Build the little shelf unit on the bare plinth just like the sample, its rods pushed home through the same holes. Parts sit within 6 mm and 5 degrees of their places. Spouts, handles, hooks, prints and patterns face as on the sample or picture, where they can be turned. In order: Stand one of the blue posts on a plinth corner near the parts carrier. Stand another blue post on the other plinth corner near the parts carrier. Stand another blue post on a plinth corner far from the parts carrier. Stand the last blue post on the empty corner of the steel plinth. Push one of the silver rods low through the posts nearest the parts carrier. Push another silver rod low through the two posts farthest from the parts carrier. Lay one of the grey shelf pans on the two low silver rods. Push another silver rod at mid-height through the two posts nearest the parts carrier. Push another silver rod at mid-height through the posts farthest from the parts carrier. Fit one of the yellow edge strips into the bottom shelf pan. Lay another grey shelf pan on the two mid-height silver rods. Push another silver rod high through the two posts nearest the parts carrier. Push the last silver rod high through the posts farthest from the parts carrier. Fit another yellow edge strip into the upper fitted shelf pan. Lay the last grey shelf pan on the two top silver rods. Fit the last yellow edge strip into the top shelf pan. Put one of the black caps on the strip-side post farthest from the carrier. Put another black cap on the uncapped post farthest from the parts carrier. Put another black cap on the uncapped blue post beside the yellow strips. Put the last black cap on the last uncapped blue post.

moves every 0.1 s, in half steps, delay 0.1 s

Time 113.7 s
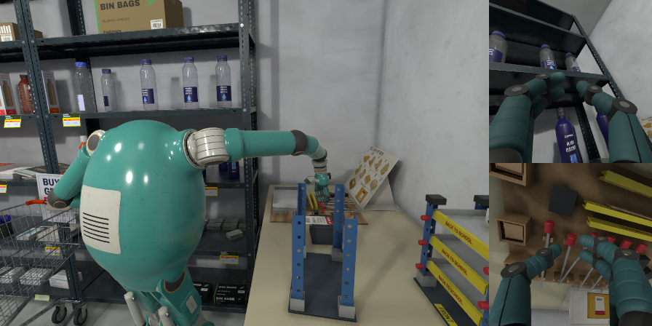C512 R593615561511599509478493597023t500480646i512519647m488520647e545536497 L399552572547417531582527450015t500517645i512485646m488485646e307586520

hold
hold
R500500500500500500500
hold
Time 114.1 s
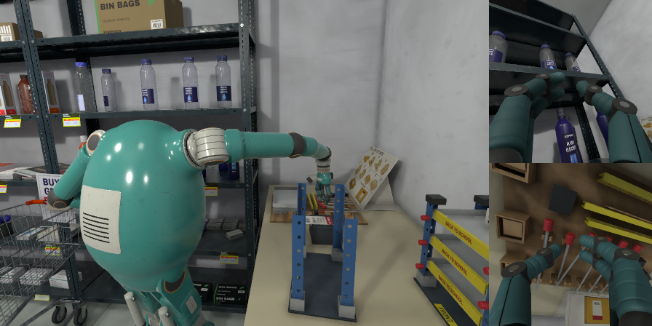C512 R594614561508599510477492597022t500480646i512519647m488520647e545537498 L399552572547417531582527450015t500517645i512485646m488485646e307586520

R500504500
R500516500
R500528502
R502530504
R502528504
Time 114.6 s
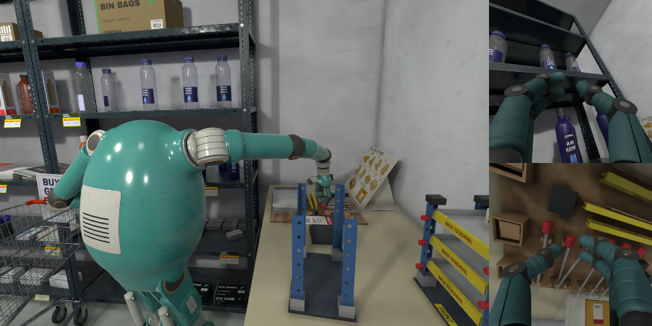C512 R594618561508599510477492597022t500480646i512519647m488520647e543541500 L399552572547417531582527450015t500517645i512485646m488485646e307586520

R502526502
R502522502
hold
Rm500501500
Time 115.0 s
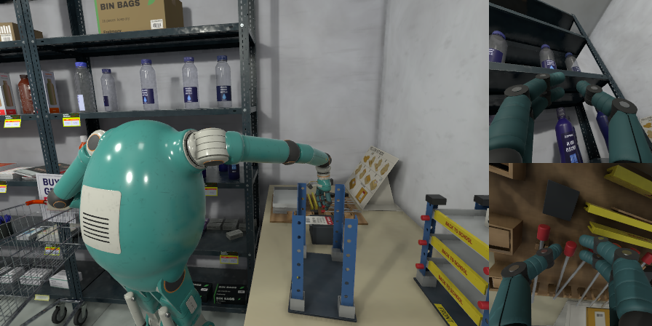C512 R594623562508599510477492597021t500480646i512519647m488518646e540545504 L399552572547417531582527450015t500517645i512485646m488485646e307586520

R500504500
hold
Ri500494500m500497501
hold
Ri500494500m500497501
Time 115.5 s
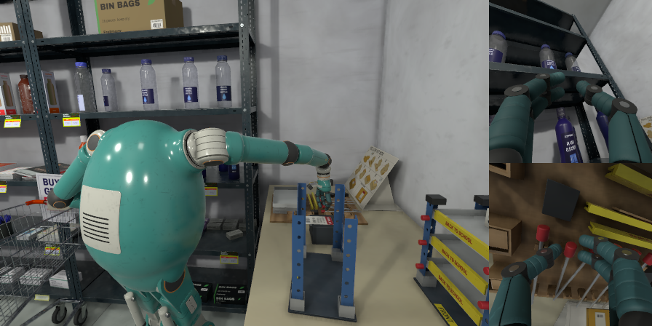C512 R594623562508599510477492597019t500480646i512517647m488516646e540545504 L399552572547417531582527450015t500517645i512485646m488485646e307586520

Ri500494499m500496500
Rt500506498i500495498m500496499
Rt500516494i500489495m500490496
Rt500524489i500483492m500484492
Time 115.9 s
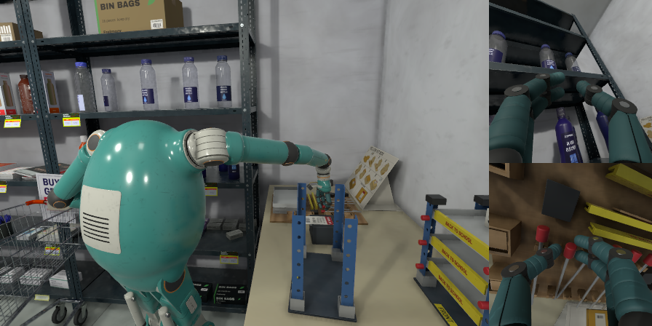C512 R594623562508599510477492597014t500481645i512512646m488511646e540545504 L399552572547417531582527450015t500517645i512485646m488485646e307586520

Rt500526487i500483492m500484492
Rt500522489m500484492
Rt500517492i500495498m500486494
Rt500517491i500496498m500485493
